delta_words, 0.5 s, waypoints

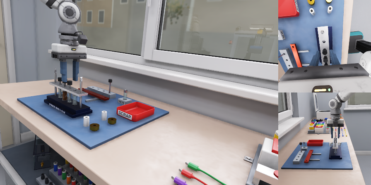R -243 149 667, 1 100 1, -62 1 -78, 34. Base. Camera 284, 3 26 97, 99 -10 0

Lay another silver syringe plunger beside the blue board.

R down 17 tipaway 0 B500500500
